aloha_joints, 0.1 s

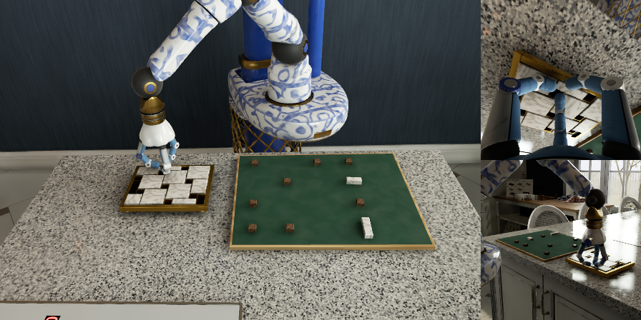R joints 48 42 -29 95 25 49 -153, 246 -463 26, 1 0 -100, 40 92 0, 19, tips 0 -16 131, 16 7 132, -16 8 133. Torso joints 523. Base. Camera 1227 -547 694, -79 25 -56, 33 94 -5
[0.835, 0.730, -0.498, 1.660, 0.440, 0.859, -2.674, 0.13, 0.000, -0.016, 0.131, 0.016, 0.007, 0.132, -0.016, 0.008, 0.133, 0.523, 0.000, 0.000, 0.000]

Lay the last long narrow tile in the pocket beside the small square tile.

[0.835, 0.730, -0.498, 1.660, 0.440, 0.859, -2.674, 0.19, 0.000, -0.021, 0.132, 0.019, 0.010, 0.132, -0.019, 0.010, 0.132, 0.523, 0.000, 0.000, 0.000]
